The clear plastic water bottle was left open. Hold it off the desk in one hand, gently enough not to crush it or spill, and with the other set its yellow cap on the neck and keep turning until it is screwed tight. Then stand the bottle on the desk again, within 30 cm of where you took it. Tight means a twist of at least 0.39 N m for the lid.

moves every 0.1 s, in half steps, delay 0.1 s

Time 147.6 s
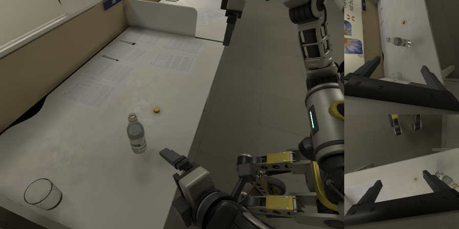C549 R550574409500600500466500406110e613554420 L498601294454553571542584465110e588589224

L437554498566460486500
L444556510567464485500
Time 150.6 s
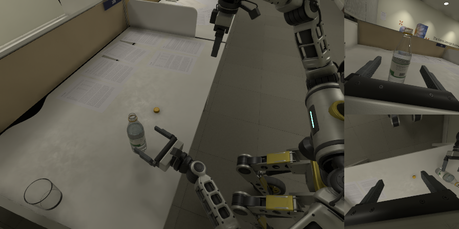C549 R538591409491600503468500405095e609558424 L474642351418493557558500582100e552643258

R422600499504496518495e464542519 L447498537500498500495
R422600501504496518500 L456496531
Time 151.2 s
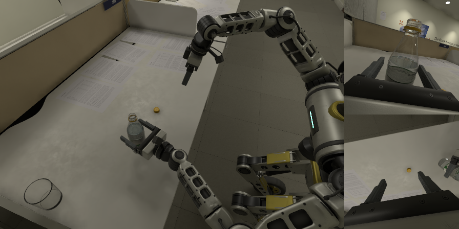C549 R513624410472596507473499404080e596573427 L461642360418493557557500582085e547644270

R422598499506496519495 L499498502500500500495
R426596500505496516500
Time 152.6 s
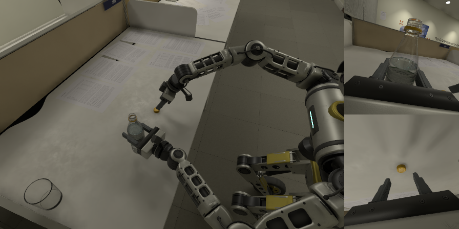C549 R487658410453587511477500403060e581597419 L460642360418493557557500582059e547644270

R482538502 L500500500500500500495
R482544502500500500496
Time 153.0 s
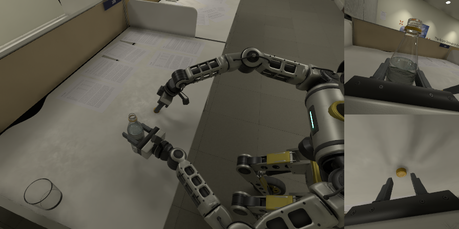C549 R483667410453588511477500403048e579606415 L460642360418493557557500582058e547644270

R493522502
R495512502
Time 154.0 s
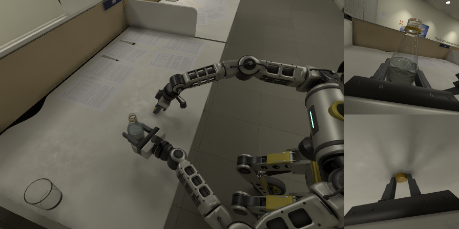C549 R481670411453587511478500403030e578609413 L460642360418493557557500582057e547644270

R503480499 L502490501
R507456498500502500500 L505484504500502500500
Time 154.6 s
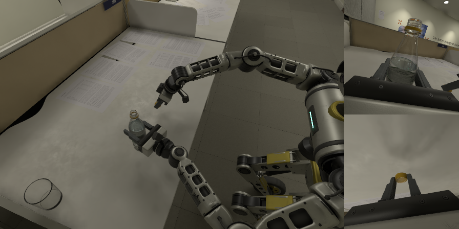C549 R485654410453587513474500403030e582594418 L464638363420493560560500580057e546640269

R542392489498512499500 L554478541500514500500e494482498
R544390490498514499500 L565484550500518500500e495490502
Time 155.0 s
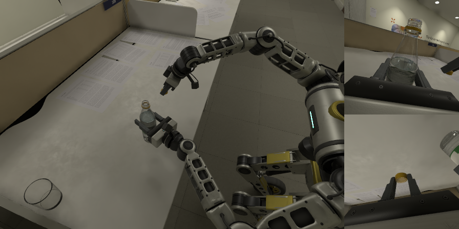C549 R495630407454587517465499406030e589578420 L477634373427494569569500573057e545638269

R547396486500512500500 L584494562502524501500e497504514
R555412487500514500500 L584496562500524500500e496504518
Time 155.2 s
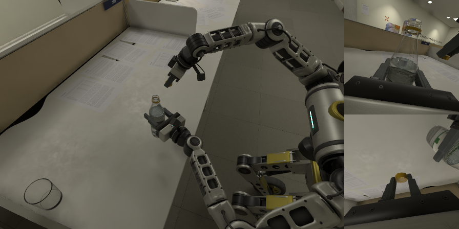C549 R500618406455587519461500408030e593571419 L486633380434493575575500566057e544638270

R560430485501516498500 L586496563500522500500e494502523
R565452482500514500500 L584494562500522500500
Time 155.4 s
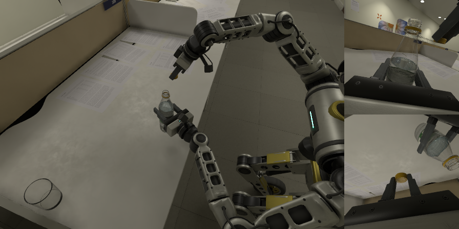C549 R506609404456587522455500410030e598565418 L495633386441493580580500560057e544638273

R568474481500512500500 L581496559500522500500
R562492485500510500500 L572496554499520502500
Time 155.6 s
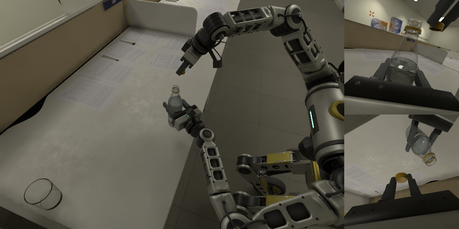C549 R513604402457587524451500413030e603561420 L505633393447493585585499553057e543639276

R549502485500506500500 L562496547500518500500
R533504490 L549496536500514500500e492488523
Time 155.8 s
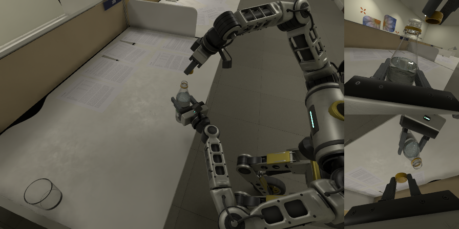C549 R520604400458587525448500415030e607558421 L513633399454493588589500546057e543639279

R519504494 L539496528500510500500e490480518
L529498520500508500500e493486515
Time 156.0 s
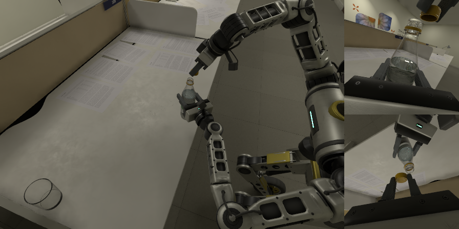C549 R523604399458587526447500415030e608558422 L518632403458493591591500542057e542637281

L519498513
hold
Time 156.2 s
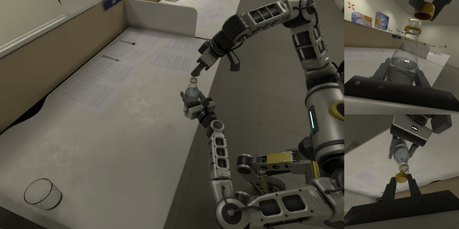C549 R523605399458587526447500415030e608558422 L520632405460493592592500540057e541637282

hold
L500500500
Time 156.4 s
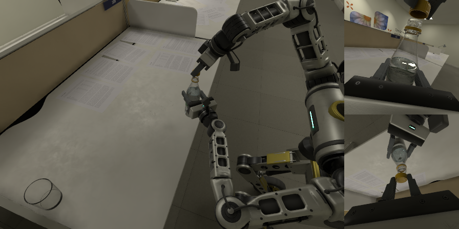C549 R523605399458587525447500415030e608558422 L521632405461493592592500539057e541637282

hold
hold
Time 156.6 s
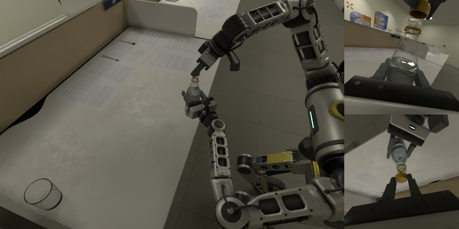C549 R523605399458587526447500415030e608558422 L521632405461493592592500540057e541637282

R501504498501500498500
R499508496 L500498500
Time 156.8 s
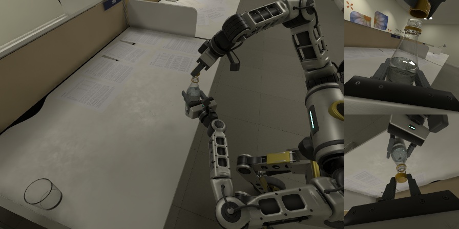C549 R523605399458587526448500415030e608558422 L521632405460493592592500540057e541637282

R498510495
R499510496
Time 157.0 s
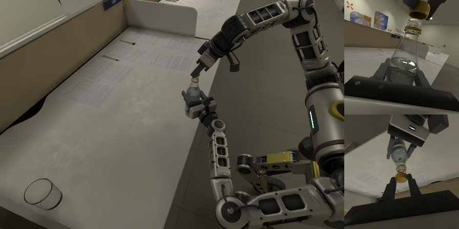C549 R523606399459588526447501415030e607558421 L521632405460493592592500540057e541637282

R501508498500496500500
R500508500500492500500
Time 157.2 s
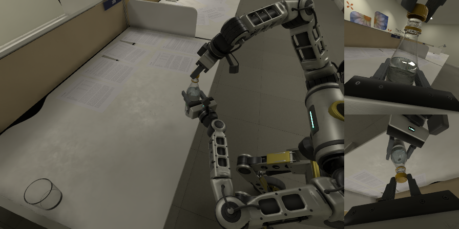C549 R523607398459588526448501415030e607558422 L521632405460493592592500540057e541637282

R499504502500480500500
R497502501500468500500
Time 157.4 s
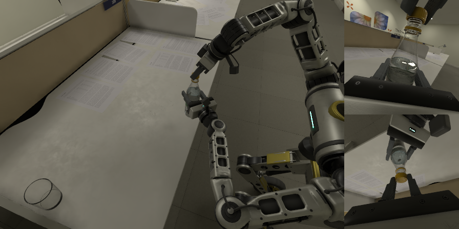C549 R523608398458588524452501412030e608559424 L521632405461493592592500540057e541637282

R499502497500464500500e511508529
R499502496500464500500
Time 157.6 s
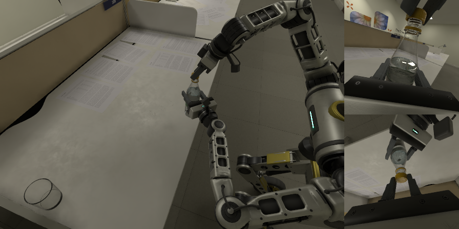C549 R523608399455587518464500407030e609560427 L521633405461493592592500540057e541637282

R504500495500464500500
R505502498500464500500
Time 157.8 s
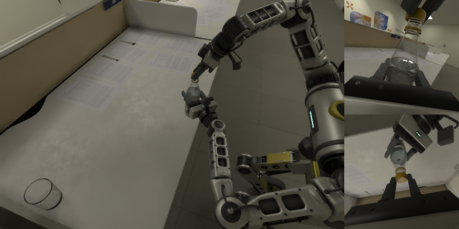C549 R523608398453587511477500403030e610562431 L521632405461493592592500540057e541637282

R504502501500464500500
R501500503500466500500
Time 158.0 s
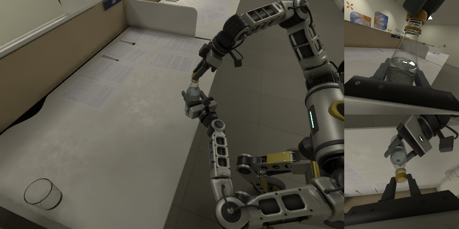C549 R523608398452587505491501400030e611564434 L521632405461493592592500540057e541637282

R499504502498476499500
R498508499500488500500
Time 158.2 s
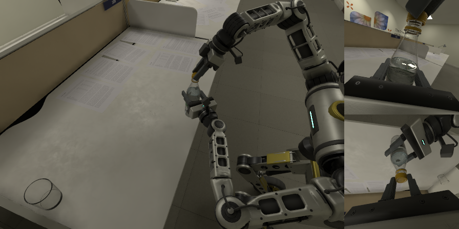C549 R523608398452587498504500400030e611566437 L521632405461493592592500540057e541636283

R498508499
R501508498500498500500
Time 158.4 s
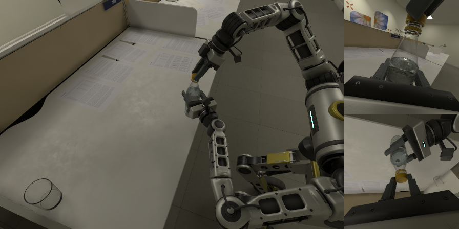C549 R523609398452587497507500400031e611566437 L521632405460493592592500540057e541637283

hold
hold
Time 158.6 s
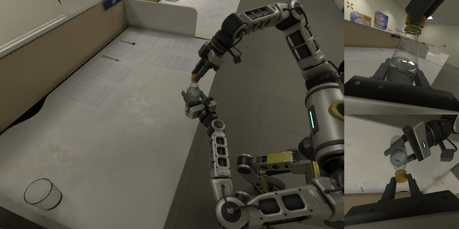C549 R523609398452587496507500400031e611567438 L521633405460493592592500540057e541637283

hold
R500504500501500498513
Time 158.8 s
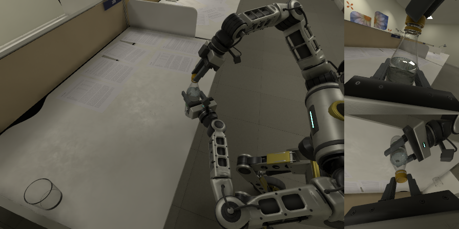C549 R523609398452587496507500400030e611567438 L521633405460493592592500540057e541637283

hold
hold
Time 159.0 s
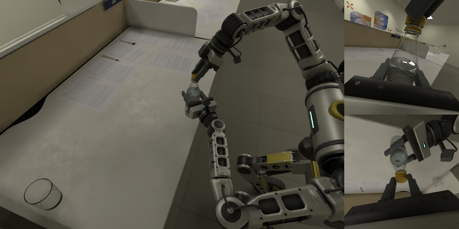C549 R523610398452588496508500400043e610567438 L521632405460493592592500540057e541637283

hold
R500500500501502498500
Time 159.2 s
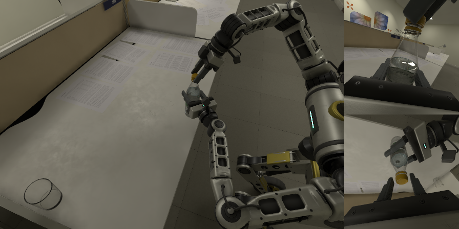C549 R523610398452588496508500400043e610567438 L521632405461493592592500540057e541637282

R500500500500504494500
R500500500499508485500
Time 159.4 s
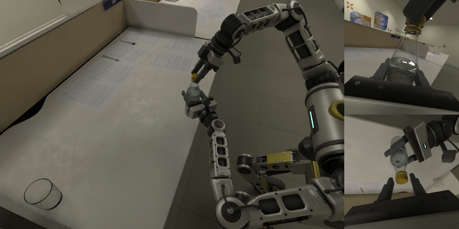C549 R523610398453588497507500400043e610567437 L521632405461493592592500540057e541637282

R502500501498514474500
R502502501499516466500
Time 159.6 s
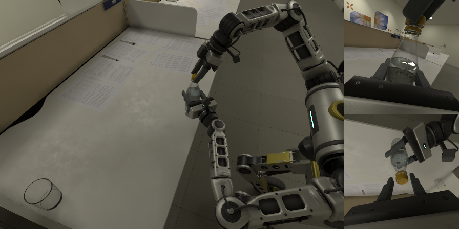C549 R523610398460592498503499400043e606567433 L521632405460493592592500540057e541637282

R502502501500518462500
R502502501498518461500
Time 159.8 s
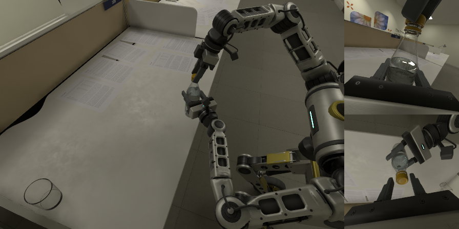C549 R523610398473596500496499400043e601568428 L521632405460493592592500540057e541637282

R503500499497518465500
R503500499499514472500
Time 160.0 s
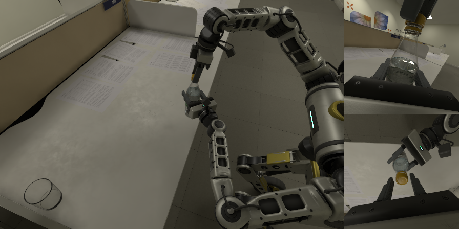C549 R523610398488599500489499401043e595570421 L521632405460493592592500540057e541637282

R502498501500510481500
R500498500499506489500
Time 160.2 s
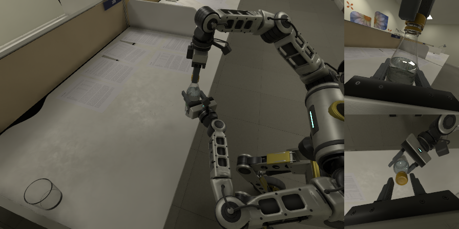C549 R524610398497600500484500401043e592572417 L521632405460493592592500540057e541637282

hold
R500500500500500500475
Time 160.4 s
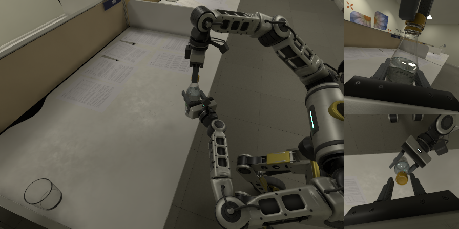C549 R524610398501600500482500402043e591573416 L521632405460493592592500540057e541637282

hold
R500500500
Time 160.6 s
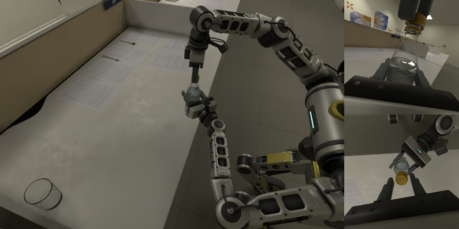C549 R524610398500600500482500402030e591573416 L521632405461493592592500540057e541637282

hold
hold
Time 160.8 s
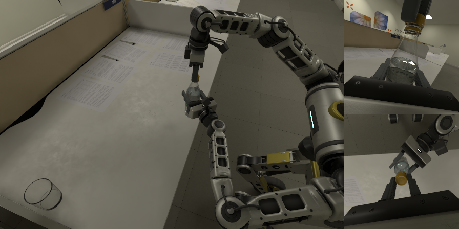C549 R524610398500600500482500402030e591573416 L521632405461493592592500540057e541637282

hold
R500502500502526501500
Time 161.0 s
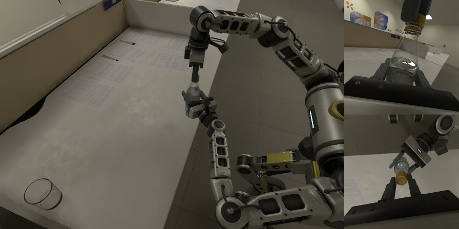C549 R524610398500600500482500402030e591573416 L521632405461493592592500540057e541637282

R500504500502556501500e504490493
R500504500502582501500
